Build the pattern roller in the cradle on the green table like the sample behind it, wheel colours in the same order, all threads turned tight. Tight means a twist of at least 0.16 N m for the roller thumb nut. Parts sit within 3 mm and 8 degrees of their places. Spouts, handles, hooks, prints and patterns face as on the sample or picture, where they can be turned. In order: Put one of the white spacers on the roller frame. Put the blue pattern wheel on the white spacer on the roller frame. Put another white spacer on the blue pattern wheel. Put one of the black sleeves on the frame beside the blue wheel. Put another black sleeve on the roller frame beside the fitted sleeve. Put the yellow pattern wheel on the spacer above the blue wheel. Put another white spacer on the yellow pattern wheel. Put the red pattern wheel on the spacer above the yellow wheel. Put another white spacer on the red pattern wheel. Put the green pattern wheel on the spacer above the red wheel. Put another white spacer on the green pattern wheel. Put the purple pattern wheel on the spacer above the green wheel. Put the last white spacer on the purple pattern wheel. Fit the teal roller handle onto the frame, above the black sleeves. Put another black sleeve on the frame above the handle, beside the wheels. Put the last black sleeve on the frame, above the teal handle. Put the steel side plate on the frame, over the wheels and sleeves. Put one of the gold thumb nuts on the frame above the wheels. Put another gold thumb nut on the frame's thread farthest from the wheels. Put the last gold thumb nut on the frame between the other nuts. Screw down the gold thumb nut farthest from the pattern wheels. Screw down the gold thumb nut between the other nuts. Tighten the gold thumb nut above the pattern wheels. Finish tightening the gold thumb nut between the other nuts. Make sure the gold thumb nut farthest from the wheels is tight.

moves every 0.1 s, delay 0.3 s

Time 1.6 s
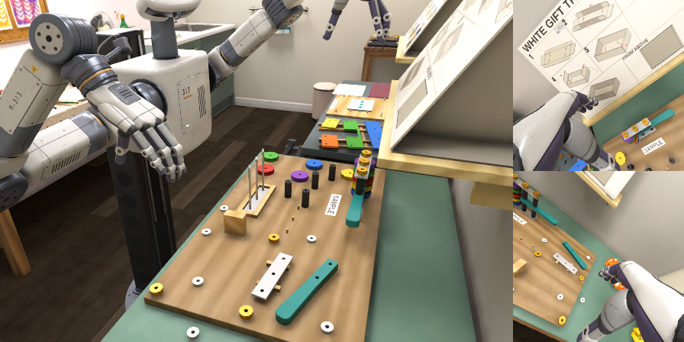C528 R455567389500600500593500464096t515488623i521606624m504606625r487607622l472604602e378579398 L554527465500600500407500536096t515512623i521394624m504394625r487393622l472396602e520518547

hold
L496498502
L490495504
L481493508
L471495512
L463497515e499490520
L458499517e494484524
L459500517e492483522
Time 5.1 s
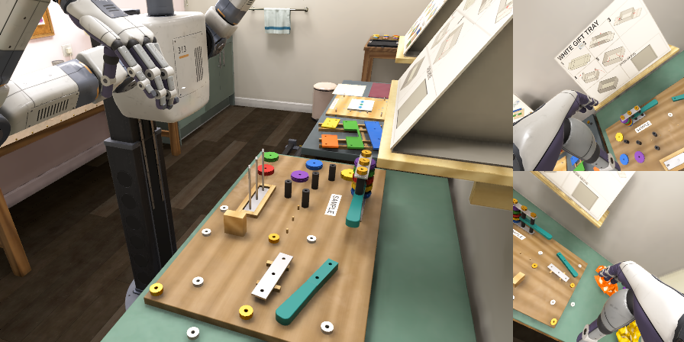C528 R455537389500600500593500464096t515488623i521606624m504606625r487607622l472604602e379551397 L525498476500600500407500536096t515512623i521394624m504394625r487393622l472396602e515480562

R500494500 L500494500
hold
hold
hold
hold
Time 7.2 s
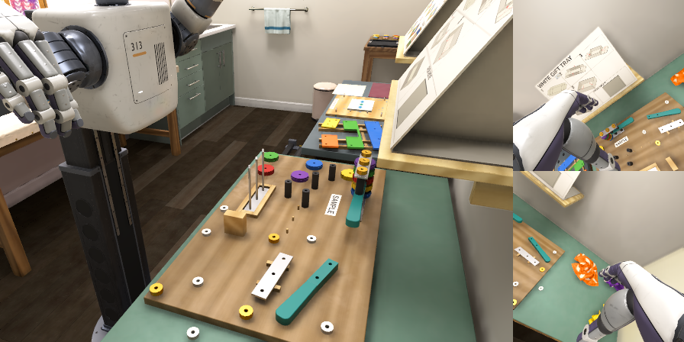C528 R438530344500600500593500464096t515488623i521606624m504606625r487607622l472604602e362542354 L508490431500600500407500536096t515512623i521394624m504394625r487393622l472396602e499471518

hold
hold
hold
hold
hold
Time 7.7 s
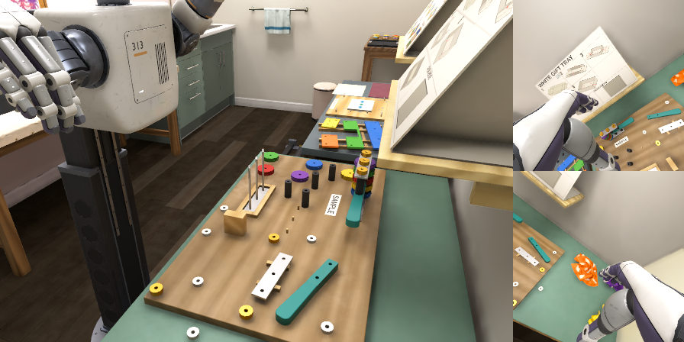C528 R439529346500600500593500464096t515488623i521606624m504606625r487607622l472604602e362542353 L509490433500600500407500536096t515512623i521394624m504394625r487393622l472396602e500471518

hold
hold
hold
Li499500500m500504500
Li498500500m500524497r500516501l500505502
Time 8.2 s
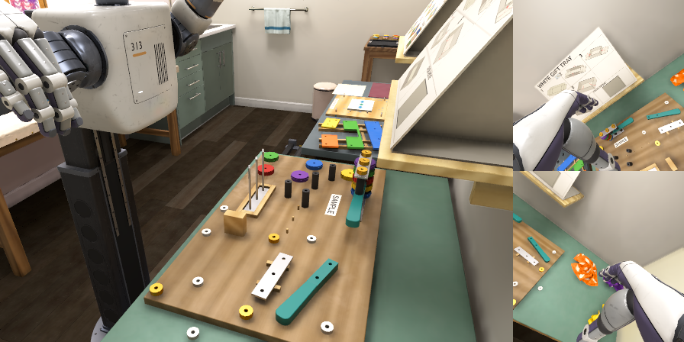C528 R439529345500600500593500464096t515488623i521606624m504606625r487607622l472604602e362542353 L509490432500600500407500536096t515512623i521394624m504394625r487393622l472396602e500471518

Li496500500m501551480r500543492l502529507
Li495500500m502555456r502563465l506558492
Lm502535456r503549448l507559464
Lm501513472r502524457l505535455
Lr501504479
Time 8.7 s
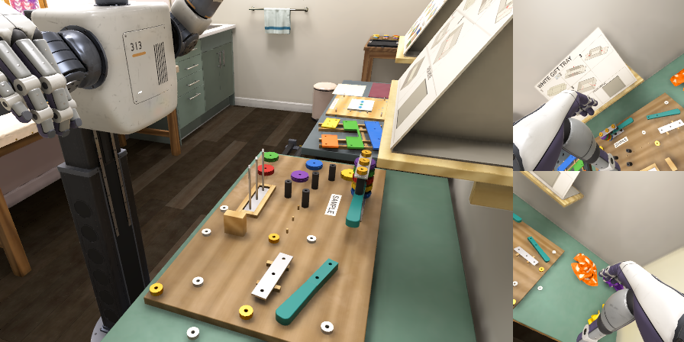C528 R439529345500600500593500464096t515488623i521606624m504606625r487607622l472604602e362542353 L509490432500600500407500536090t515512623i519394624m504420621r487412622l472404606e500471518

Lm500502495l500499486
Lt500497501i500503501r500499495l500499494
L505497499498501501500t500488501i500512501
L511494496495502502500t500489501m500500499
L517498495492502503500t500488500i500511497
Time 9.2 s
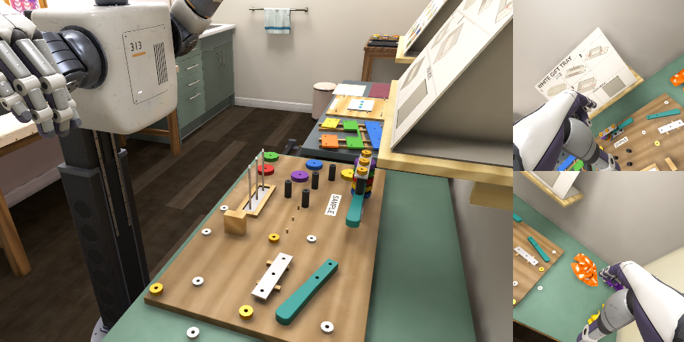C528 R439529345500600500593500464096t515488623i521606624m504606625r487607622l472604602e362542353 L509490432500600500407500536071t515512623i515396624m506456577r490461570l478461563e500471518

L519506494491503504500t500491496i500510489
L517521495492503504500t500489490i501512482
L513535496493502503500t501488483i501510485
L509548497495501502500t500491486i501510492e521522515
L508554497496501502500t501489491i501509498e520523514
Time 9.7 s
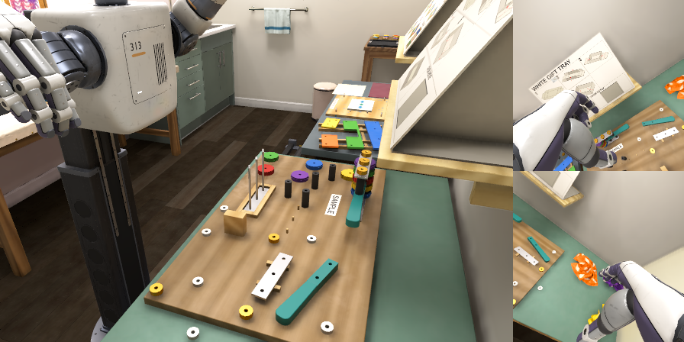C528 R439529345500600500593500464096t515488623i521606624m504606625r487607622l472604602e362542353 L514489430496600491408500539047t515497624i515413622m506457574r490460566l478461560e504474520

L507557497497501502500t500490497i500505500e519525512
L507558498497501502500t500495499e519526510
L507558498497501501500t500494498i501508497m500500498r500500498l501500498e518527509
L507558498497501501500t501500500i500502500m500499500r500500501l501500500e517528508
L507559498497501501500t501500500m500500501r500500501e515529507
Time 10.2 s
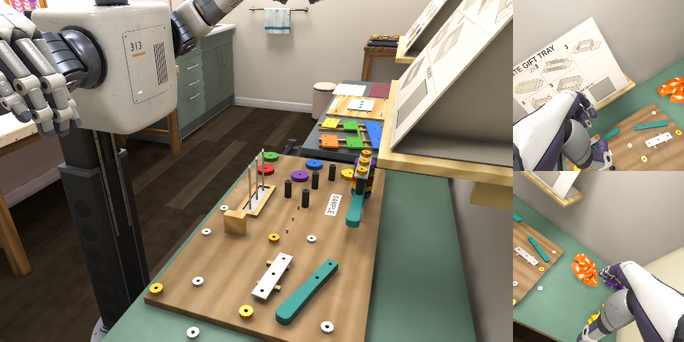C528 R439529345500600500593500464096t515488623i521606624m504606625r487607622l472604602e362542353 L519510428492598483409500541024t516481607i517429608m506457574r490460566l478461560e514486527

L506558498496501502500t500497499i500502500m500500501r500500501l500501500e514529506
L506557498496501502500t500499500i500499500l500501500e513530505
L507557498497501502500e512531503
L507558498497501501500e511533502
L507558497497501501500l500499500e510534501
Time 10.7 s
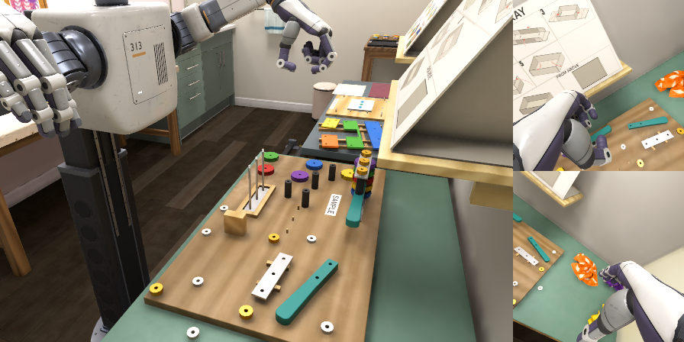C528 R439529345500600500593500464096t515488623i521606624m504606625r487607622l472604602e362542353 L523542426489597477410500543017t517476606i517432607m506457574r490460566l479461560e522500531

L506558497497502502500e509535502
L507557498497501502500e507535500
L507557498496501501500e506538502
L507558498496501501500e504538500
L507558498497501502500
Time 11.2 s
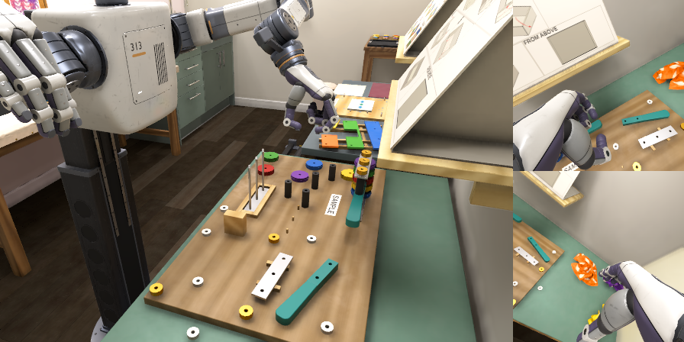C528 R439529345500600500593500464096t515488623i521606624m504606625r487607622l472604602e362542353 L526572425485595472411500545016t517475606i517431607m506457574r490460566l479461559e528517531

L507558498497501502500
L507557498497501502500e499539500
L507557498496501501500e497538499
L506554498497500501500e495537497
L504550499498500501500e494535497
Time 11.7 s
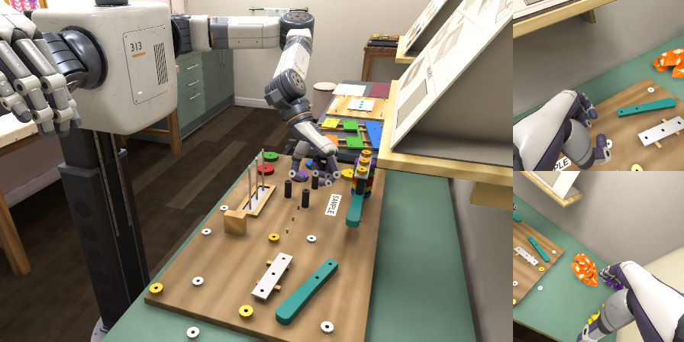C528 R439529345500600500593500464096t515488623i521606624m504606625r487607622l472604602e362542353 L529601423482593467412499547016t517475606i517431607m506457574r490460566l478461559e530536531

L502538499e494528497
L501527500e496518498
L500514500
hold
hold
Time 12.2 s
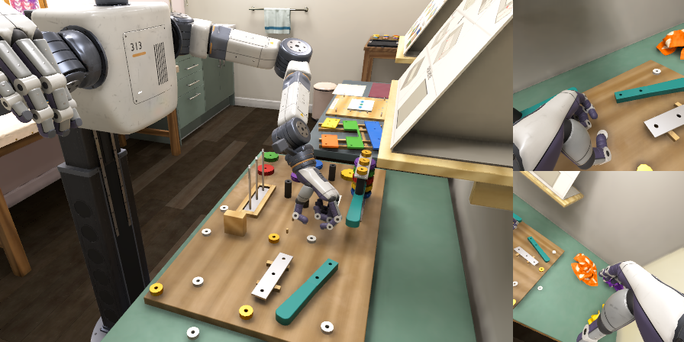C528 R439529345500600500593500464096t515488623i521606624m504606625r487607622l472604602e362542353 L532627423479591464412499548016t517475606i517431607m506457574r490460566l478461559e527554530

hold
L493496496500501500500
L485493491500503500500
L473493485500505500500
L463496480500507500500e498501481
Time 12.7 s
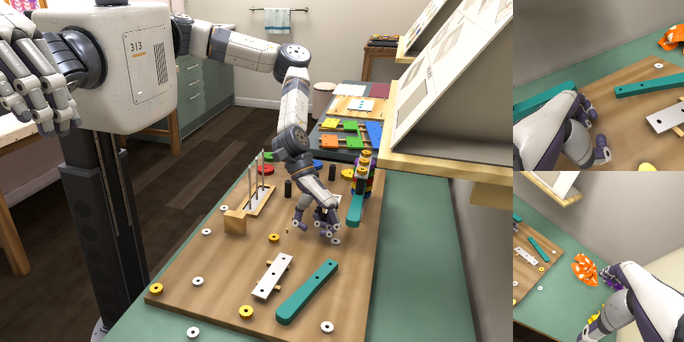C528 R439529345500600500593500464096t515488623i521606624m504606625r487607622l472604602e362542353 L532630423480591463412500548016t517475606i517431607m506457574r490460566l478461559e527556530

L455498476500508500500e496504475
L453499474500509500500e494506472
L452500474500509500500e493507471
L452500474499509500500e491507469
L452500475500508500500e490506468
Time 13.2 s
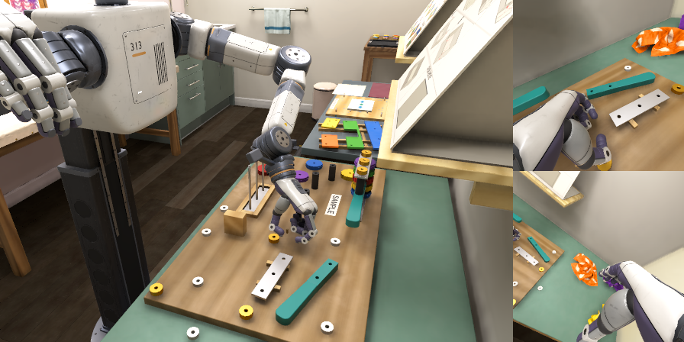C528 R439529345500600500593500464096t515488623i521606624m504606625r487607622l472604602e362542353 L515628413476591466418500557016t517475606i517431607m506457574r490460566l478461559e526557522

L451500474500509500500e488506467
L451500474500509500500e486506466
L452500474500509500500
L456501476500508500500e481516473
L461503479500507500500e479526481
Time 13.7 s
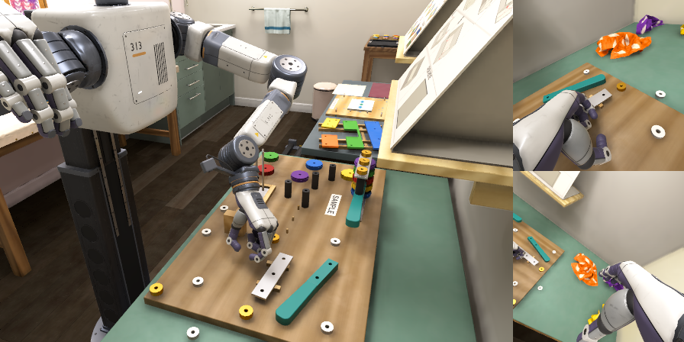C528 R439529345500600500593500464096t515488623i521606624m504606625r487607622l472604602e362542353 L490628400471591470428500569016t517475606i517431607m506457574r490460566l478461559e521560506

L472505485500505500500e481529490
L482506490499503500500e485525496
L491504495e491516500
hold
L500501500500500500500
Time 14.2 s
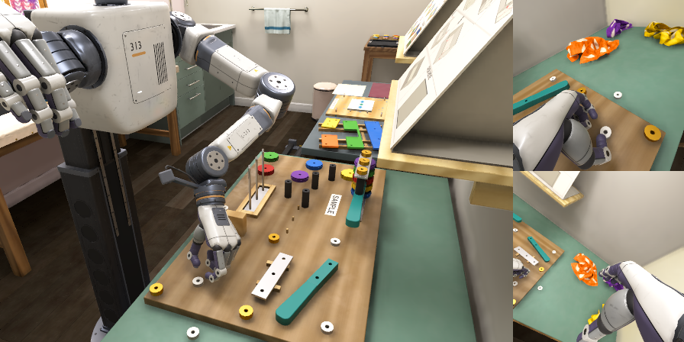C528 R439529345500600500593500464096t515488623i521606624m504606625r487607622l472604602e362542353 L472629390468591474436500577016t517475606i517431607m506457574r490460566l478461559e512569494

hold
hold
L500504500e498505502
L500508501e496511504
L501511501e494514505
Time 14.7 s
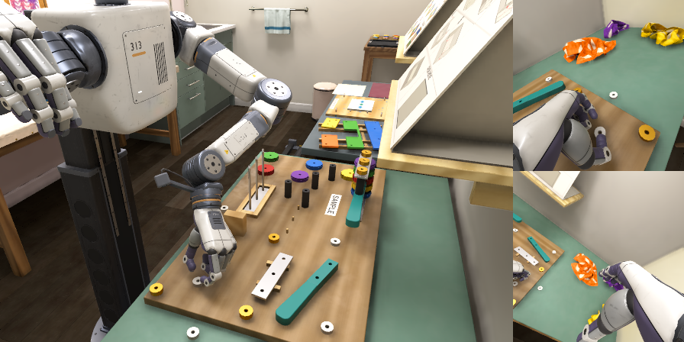C528 R439529345500600500593500464096t515488623i521606624m504606625r487607622l472604602e362542353 L470630389467591473437500578016t517475606i517431607m506457574r490460566l478461559e510573494

L501511500e493514505
L501509500e493513504
L500507500e494512504
L500503500e497507503
hold
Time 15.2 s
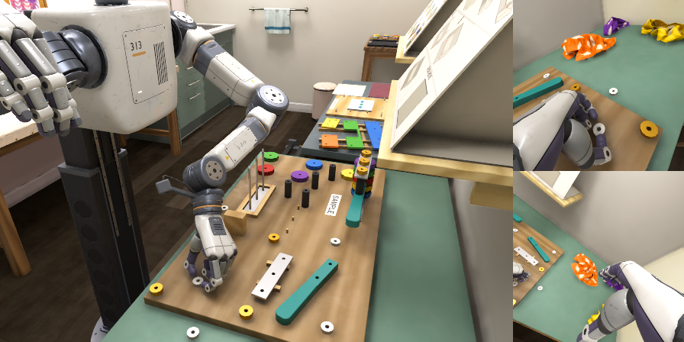C528 R439529345500600500593500464096t515488623i521606624m504606625r487607622l472604602e362542353 L470634389467591473437500578016t517475606i517431607m506457574r490460566l478461559e508578495

L500501500
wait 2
Lt500495501i500504501
Lt500495500
Li500505500
Lt500497500i501505500
Li501505500
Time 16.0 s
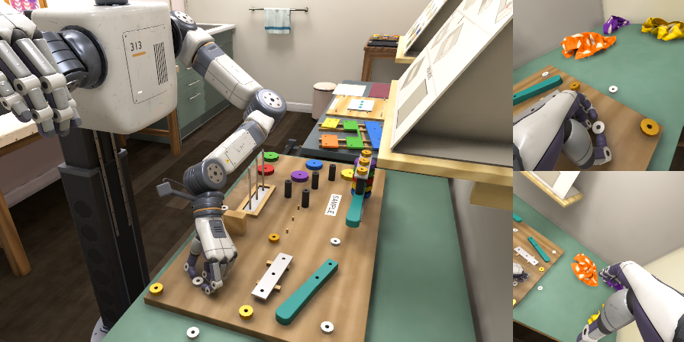C528 R439529345500600500593500464096t515488623i521606624m504606625r487607622l472604602e362542353 L470636389467591473437500578016t517475606i517432607m506457574r490460566l478461559e506581496

Lt500503500i501505500
Lt500502500i500501500
Lt500499499i500502498r500500499
Lt500495499i500504498m500500497r500500497l501500498
Lt500494498i501506497
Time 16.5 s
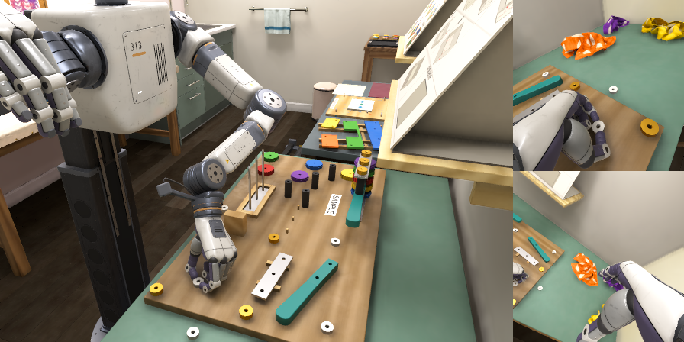C528 R439529345500600500593500464096t515488623i521606624m504606625r487607622l472604602e362542353 L470635389467591473437500578009t518471606i518438608m506457574r490460566l478461559e506581496

Lm500500497r500500497l501500497
Li501506498m500500497r500500497
Lt500497499m500500497l501500498
Lt500496499m500500497r500500497l500500498
Lt500496498i501507497m500500497l500500498
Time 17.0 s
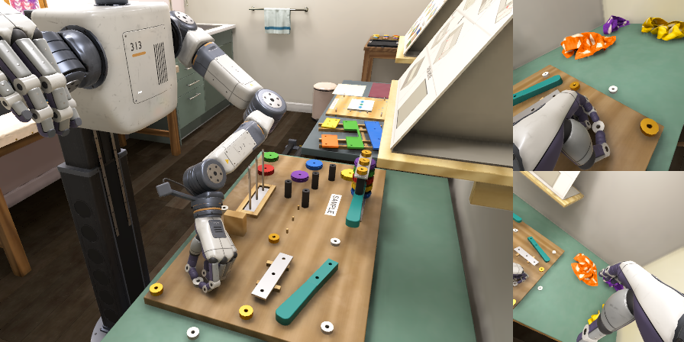C528 R439529345500600500593500464096t515488623i521606624m504606625r487607622l472604602e362542353 L470636389467591473437500578007t518470606i518439608m506457571r490460563l479461557e506581496

Lt500495498m500500497r500500497l500500498
L500498500m500500497r500499497l500499498e499502501
L500493500m500500497l500499498e498504502
L500485501t499496498m500499498l500499498e498505504
L501479503t499498499i501505498r500499499e499507507
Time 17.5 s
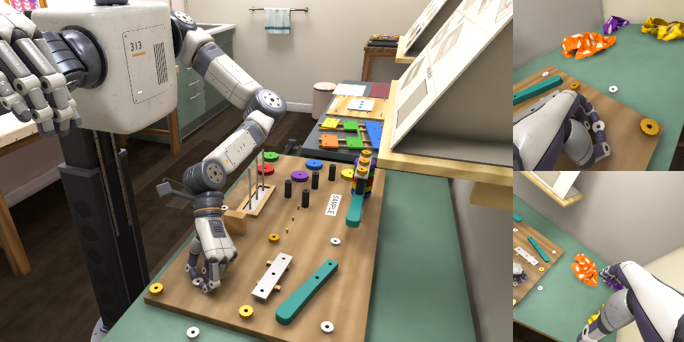C528 R439529345500600500593500464096t515488623i521606624m504606625r487607622l472604602e362542353 L470635389467591473437500578007t518469607i518439608m506457567r490460560l479460554e506581496

L506476510t499499499i501504498m500499501r499498500l500499500e503506513
L512475518m500500502r499499501l500500501e510500519
L519475530500499500500e518494529
L524477539500498501500m500500502r500500502l501501501e522490538
L527478546500498501500e523488545
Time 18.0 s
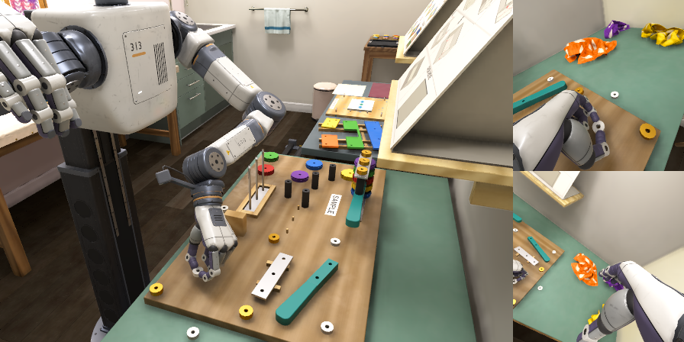C528 R439529345500600500593500464096t515488623i521606624m504606625r487607622l472604602e362542353 L471628391467591473437500578007t518469607i518439608m506456564r490459557l478459552e506583500

L526478548500498500500t500498498i501505497e521486548
L524478548500498500500t500497498i501506497m500500499r500500499l500499499e518484549
L523478548501498500500m500500498r500499498
L522478549501498500500t500496498i501507497m500500497
L522477550500498500500r500499498l500499499
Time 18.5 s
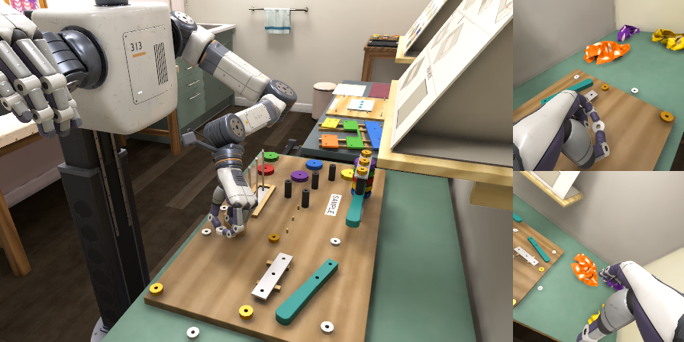C528 R439529345500600500593500464096t515488623i521606624m504606625r487607622l472604602e362542353 L482616411468591472435501576008t518469607i518439608m506456567r490458559l479460553e516579519

L520478550500498501500i501508496e505476555
L518479550
L517482551501498500500m500499499l500500499
L517487553
L516492555500498500500
